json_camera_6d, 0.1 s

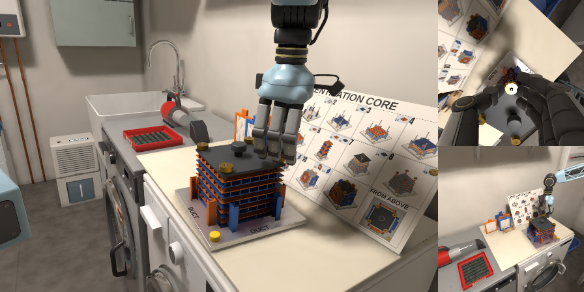R 130 5 610, -3 93 35, -46 30 -83, 24, tips 0 -25 176, 30 22 178, 0 22 178, -30 23 178. Base. Camera 402, 3 -93 -36
{"arm": {"position": [0.130, 0.005, 0.610], "rotation": [0.885, 0.193, -0.423, -0.463, 0.300, -0.834], "gripper": 0.024, "thumb": [0.000, -0.025, 0.176], "index": [0.030, 0.022, 0.178], "middle": [0.000, 0.022, 0.178], "ring": [-0.030, 0.023, 0.178]}, "base": [0.000, 0.000, 0.000]}

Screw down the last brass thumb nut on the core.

{"arm": {"position": [0.130, 0.009, 0.611], "rotation": [0.886, 0.193, -0.423, -0.463, 0.301, -0.833], "gripper": 0.020, "thumb": [0.000, -0.020, 0.176], "index": [0.030, 0.018, 0.178], "middle": [0.000, 0.023, 0.178], "ring": [-0.030, 0.018, 0.178]}, "base": [0.000, 0.000, 0.000]}
